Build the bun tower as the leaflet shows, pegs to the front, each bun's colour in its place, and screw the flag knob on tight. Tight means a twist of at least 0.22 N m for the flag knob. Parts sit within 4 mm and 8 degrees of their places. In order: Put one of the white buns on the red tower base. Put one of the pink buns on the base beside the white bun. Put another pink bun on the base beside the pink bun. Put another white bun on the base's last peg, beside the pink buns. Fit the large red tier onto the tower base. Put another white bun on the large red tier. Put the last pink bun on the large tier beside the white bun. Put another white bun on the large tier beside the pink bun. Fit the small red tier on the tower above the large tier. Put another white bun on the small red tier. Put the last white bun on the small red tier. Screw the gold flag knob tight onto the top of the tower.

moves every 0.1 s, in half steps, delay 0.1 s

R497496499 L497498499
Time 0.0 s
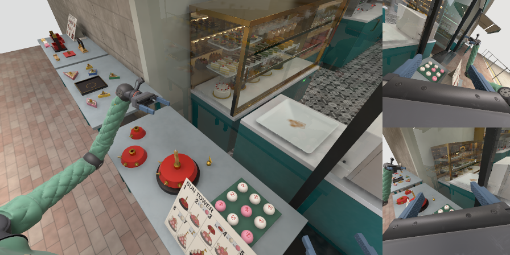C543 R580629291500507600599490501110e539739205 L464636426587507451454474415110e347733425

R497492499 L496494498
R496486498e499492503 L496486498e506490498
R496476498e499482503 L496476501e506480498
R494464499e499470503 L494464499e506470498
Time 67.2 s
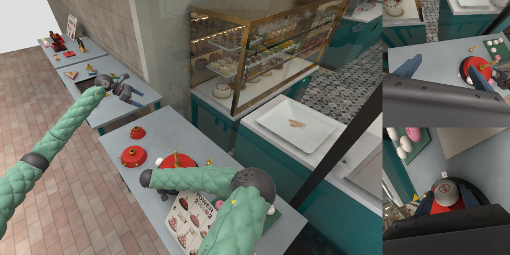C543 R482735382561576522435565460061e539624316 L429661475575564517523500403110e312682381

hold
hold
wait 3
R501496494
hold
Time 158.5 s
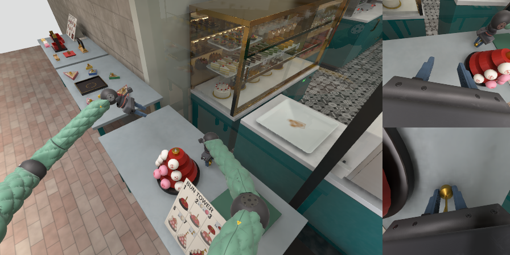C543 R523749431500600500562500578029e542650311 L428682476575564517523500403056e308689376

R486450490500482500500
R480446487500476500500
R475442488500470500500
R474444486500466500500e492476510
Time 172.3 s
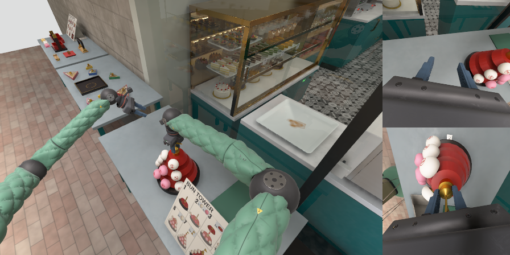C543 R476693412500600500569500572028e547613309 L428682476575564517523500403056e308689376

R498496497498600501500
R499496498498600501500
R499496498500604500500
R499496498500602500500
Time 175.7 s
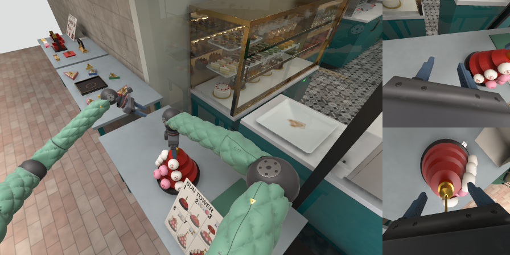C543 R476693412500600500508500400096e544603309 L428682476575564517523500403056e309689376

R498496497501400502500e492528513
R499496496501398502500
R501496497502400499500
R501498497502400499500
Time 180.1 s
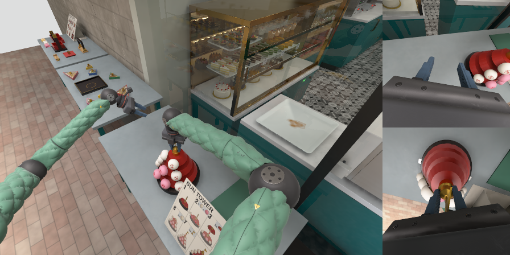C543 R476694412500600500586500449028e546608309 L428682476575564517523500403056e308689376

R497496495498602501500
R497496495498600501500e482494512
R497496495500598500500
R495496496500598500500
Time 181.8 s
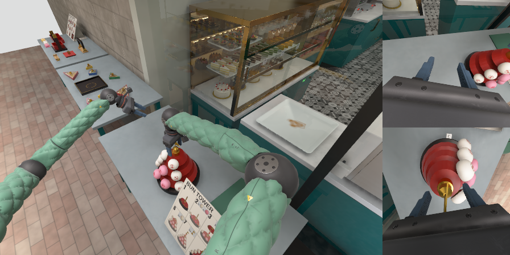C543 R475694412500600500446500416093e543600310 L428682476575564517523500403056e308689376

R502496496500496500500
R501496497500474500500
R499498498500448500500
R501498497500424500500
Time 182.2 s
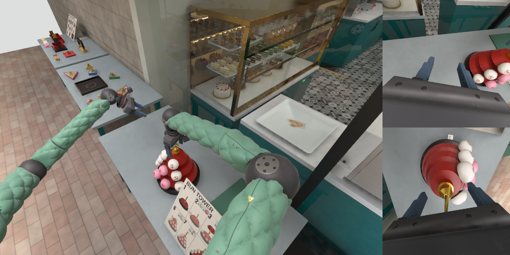C543 R475693412500600500454500411096e543600310 L428682476575564517523500403056e309689376

R501496497501406502500
R501496497501400502500e495532511
R499498496500398500500
R499496496502398499500
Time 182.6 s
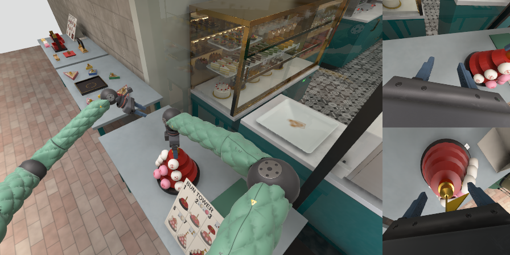C543 R476694412500600500518500402096e545604309 L428682476575564517523500403056e309689376

R501496497502400499500
R501496497500400500500
R501498497500398500500
R502498496501398502500e494526509
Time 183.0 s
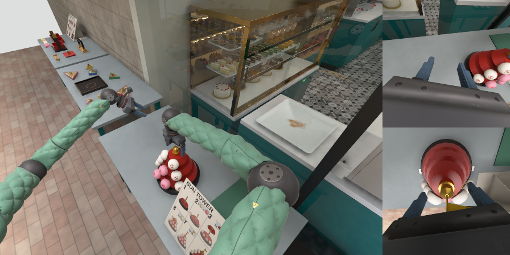C543 R475693412500600500587500450096e546609309 L428682476575564517523500403056e309689376

R502496496501398502500
R501496497500398500500
R501498497500398500500
R501498497500400500500
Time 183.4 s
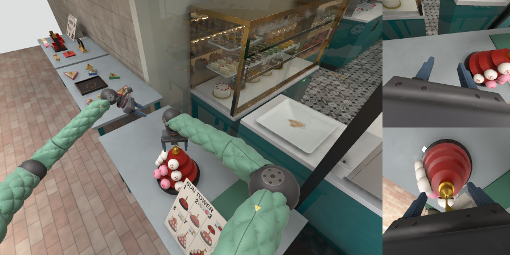C543 R475694412500600500597500526096e547612309 L428682476575564517523500403056e309690376

R501496497500400500500
R501496497501400502500e491516508
R501496497501396502500
R501496497502396499500
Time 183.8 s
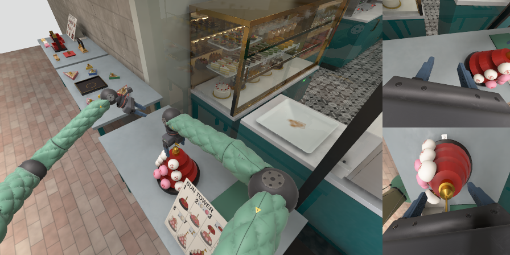C543 R476694412500600500551500586096e547614309 L428682476575564517523500403056e308689376

R499498496502400499500
R499496496500400500500
R501498497500400500500
R501498497500398500500
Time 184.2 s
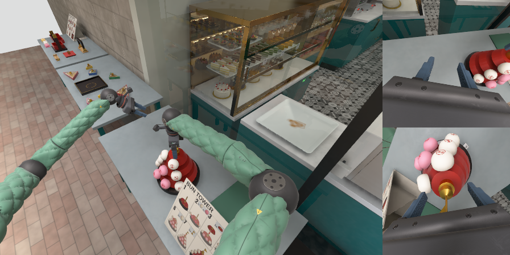C543 R475693412500600500477500597096e548617309 L428682476575564517523500403056e309689376

R501496497500398500500
R501496497500400500500
R501496497500398500500e486512512
R501498497500400500500
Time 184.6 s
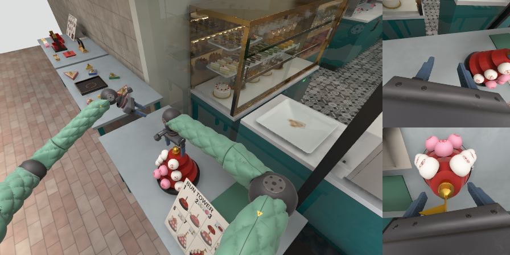C543 R475694412500600500415500553096e548619309 L428682476575564517523500403056e308689376

R501496497500400500500
R499498496500398500500
R501498497500404500500
R501498497500442500500
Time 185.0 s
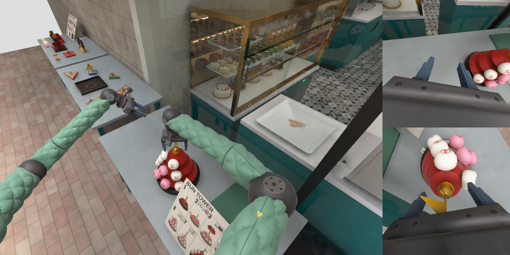C543 R475694412500600500402500479096e548620309 L428682476575564517523500403056e309689376

hold
hold
R499494496500500500460
R499496496500500500460
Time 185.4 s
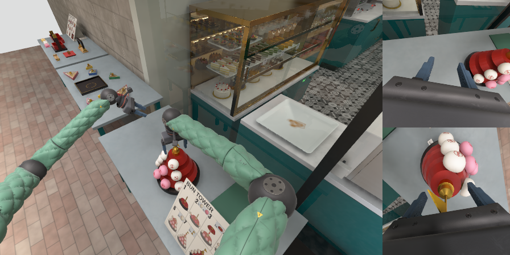C543 R475694412500600500407500463096e548621309 L428682476575564517523500403056e308689376

R502496496500500500460
R502498496500500500460
R501496497501500502460
R501496497501500502460
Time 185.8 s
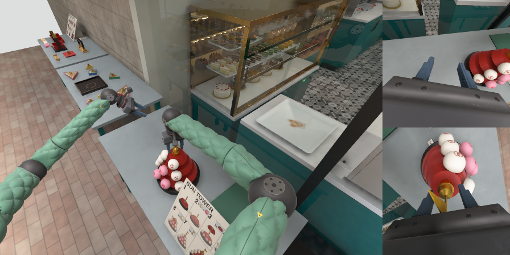C543 R475694412500600500407500463046e549621308 L428682476575564517523500403056e309689376

R501496497500500500464
hold
hold
hold
R499496496500526500500
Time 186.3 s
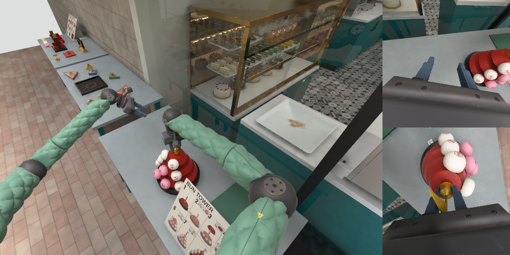C543 R476694412500600500407500463028e549621308 L428682476575564517523500403056e308689376

R499496496500556500500
R499496496500580500500e484498513
R499496496500594500500
R498496497500600500500
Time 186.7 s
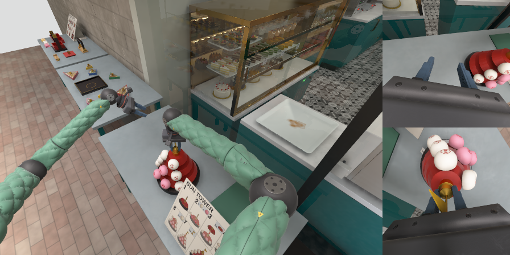C543 R476694412500600500401500517028e549619308 L428682476575564517523500403056e308689376

R498496497499602498500
R498496497499600498500
R498496497500600500500
R498496497500604500500
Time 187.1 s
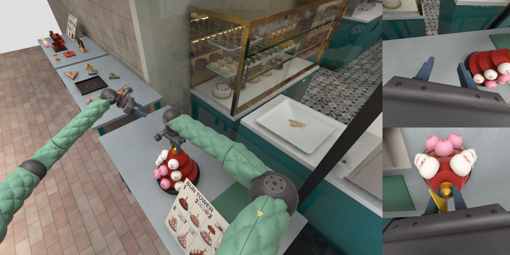C543 R476694412500600500441500581028e548618308 L428682476575564517523500403056e308689376

R498496497500602500500
R498496497500602500500e483498514
R498496497500602500500
R498496497498604501500
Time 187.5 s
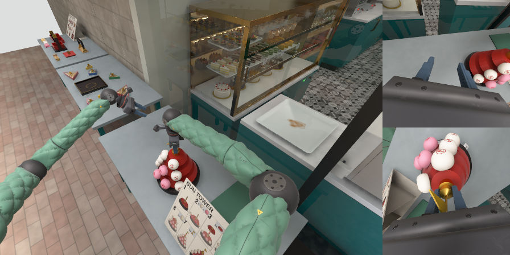C543 R476694412500600500515500599028e548615309 L428682476575564517523500403056e308689376

R498496497498600501500
R498496497498602501500
R498496497498604501500e481498515
R498496497498604501500
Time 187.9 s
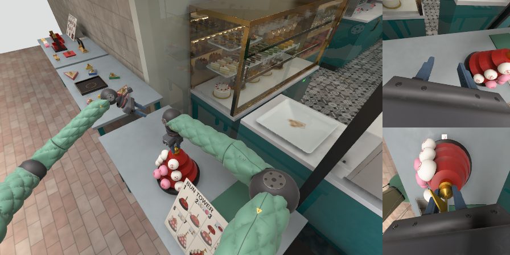C543 R476694412500600500579500561028e547613309 L428682476575564517523500403056e308689376

R498496497500604500500
R499496498500604500500
R499496498500604500500
R499496498500600500500
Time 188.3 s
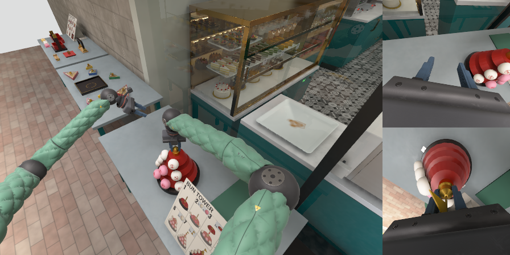C543 R476694412500600500599500487028e546611309 L428682476575564517523500403056e308689376

R499496498500602500500e481498515
R499496498500602500500
R499496498500600500500
R499496498500602500500
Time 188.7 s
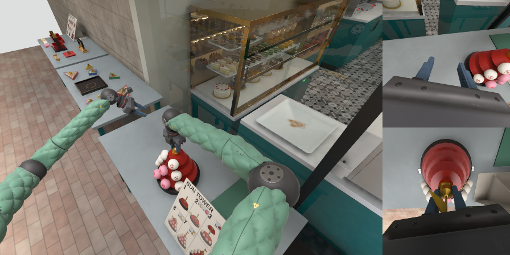C543 R476694412500600500569500428028e546608309 L428682476575564517523500403056e308689376

R499496498500602500500e480492513
R499496498500602500500
R499496498500600500500
R499496498500602500500
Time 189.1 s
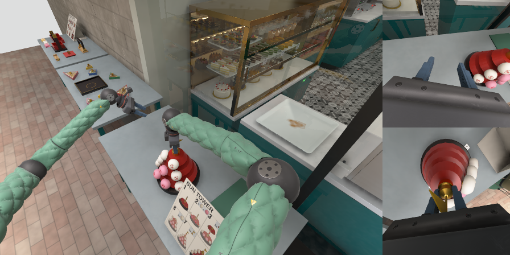C543 R476694412500600500490500401028e544603310 L428682476575564517523500403056e309689376

R499496498500596500500
R498496497500560500500
hold
hold
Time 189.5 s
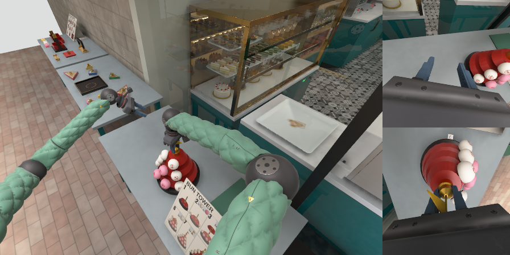C543 R475694412500600500448500415029e543601310 L428682476575564517523500403056e308689376

hold
R499496496500504500525
hold
hold
hold
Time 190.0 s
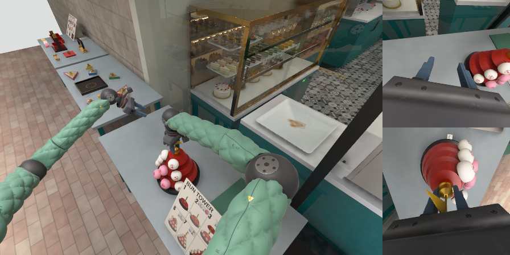C543 R475694412500600500447500415053e543600310 L428682476575564517523500403056e308689376

R503498498
hold
hold
hold
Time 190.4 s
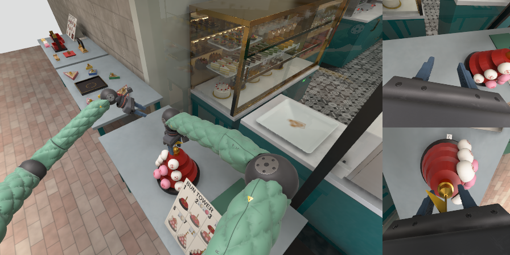C543 R475694412500600500446500416053e543601310 L428682476575564517523500403056e309689376

hold
R499474496
R499452496
R501434497
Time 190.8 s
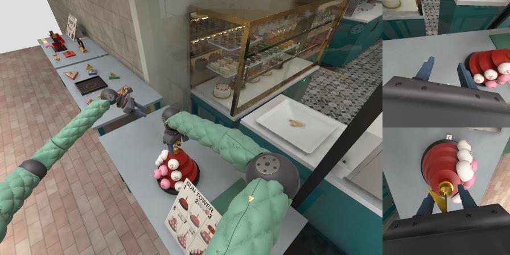C543 R475689412500600500446500416053e543598309 L428682476575564517523500403056e308689376

R501426497
R501418490500498500500
R500422481500496500500
R499426469500492500500
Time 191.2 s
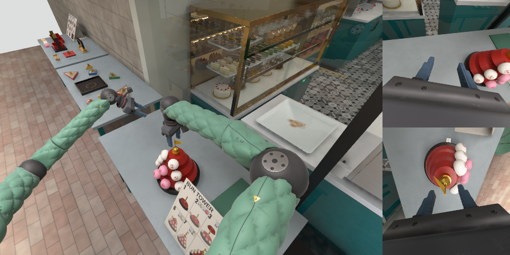C543 R475673410500600500448500415053e544590306 L428682476575564517523500403056e309689376

R500440452500488500500
R499452433500486500500e521478474
R496464418498482501500e525480469
R494470408498478501500
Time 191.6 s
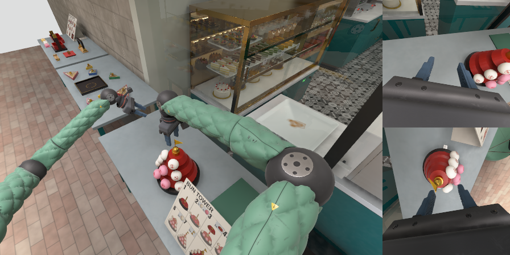C543 R475662397500600500457500410053e550582297 L428682476575564517523500403056e309689376

R495478402500476500500
R494480401500476500500
R494480401498476501500
R496480407498478501500
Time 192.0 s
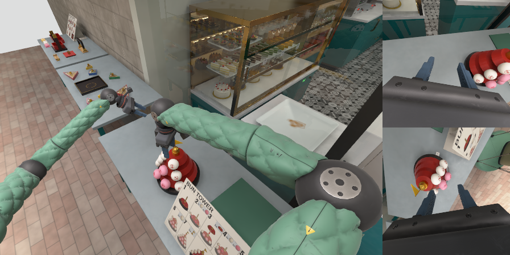C543 R473658376500600501474501403053e559578285 L428682476575564517523500403056e309690376

R496482414498480501500
R496486428498482501500
R497488442500486500500
R498492465500492500500
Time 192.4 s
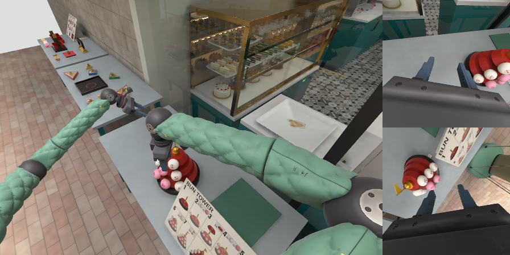C543 R472655361500600501488501401053e565576277 L428682476575564517523500403056e309690376

hold
hold
R501498497
hold
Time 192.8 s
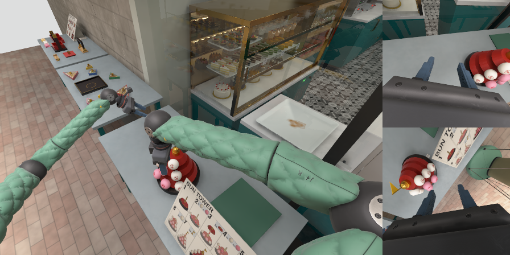C543 R472655360500600500488500401053e565576276 L428682476575564517523500403056e309690376

hold
hold
hold
hold
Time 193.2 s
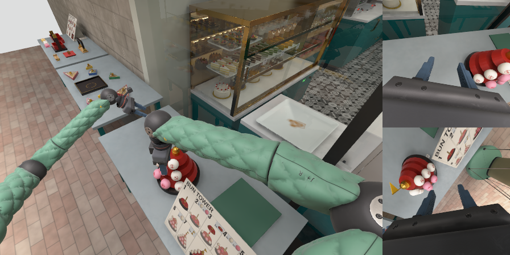C543 R472655359500600500488500401053e565576276 L428682476575564517523500403056e309690376

hold
hold
hold
hold
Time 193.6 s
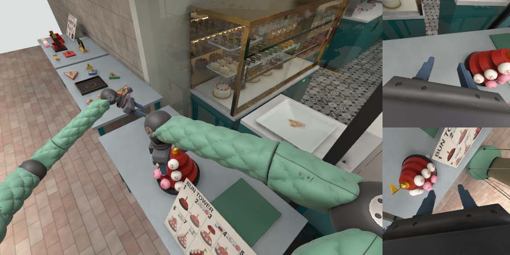C543 R472655359500600500488500401053e565576276 L428682476575564517523500403056e309690376

hold
hold
